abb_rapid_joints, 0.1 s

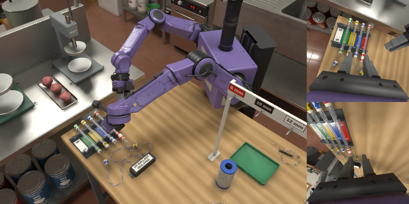R joints 115 10 65 74 125 57 83, 559 106 108, 6 58 -81, -77 -49 -41, 27. L joints 141 2 -18 72 69 -82 122, 633 259 161, 23 -48 -84, -79 -60 13, 34. Torso joints 651. Base. Camera 569 993 1015, -12 -69 -71, -98 18 -2
T_ROB_R: MoveAbsJ [114.8,10.4,65.4,74.3,125.1,57.4,82.6], vmax, fine, tool0;
T_ROB_R: g_MoveTo 26.9;
T_ROB_L: MoveAbsJ [140.7,1.6,-17.8,72.0,68.9,-82.4,122.3], vmax, fine, tool0;
T_ROB_L: g_MoveTo 34.4;
Set_torso [650.9];
Set_base [0.0,0.0,0.0];

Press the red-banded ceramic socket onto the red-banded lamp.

T_ROB_R: MoveAbsJ [119.2,18.8,65.3,83.0,124.6,59.4,82.2], vmax, fine, tool0;
T_ROB_L: MoveAbsJ [145.3,-9.3,-20.0,83.9,65.5,-70.6,114.9], vmax, fine, tool0;
